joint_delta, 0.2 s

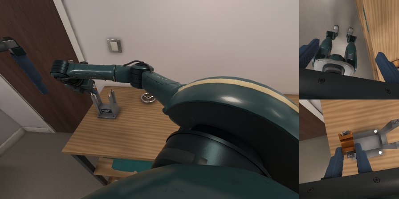R joints 77 29 -74 67 -134 97 93, 630 -287 189, 26 -43 -86, -86 -51 0, 24. L joints 129 9 -90 88 -52 97 -99, 351 -32 445, 0 0 -100, 0 -100 0, 110. Torso joints 495. Base. Head -54 41. Camera 79 -68 571, 44 -61 -66, -81 -58 0

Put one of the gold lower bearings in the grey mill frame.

R498500499502499499503485 B500500500
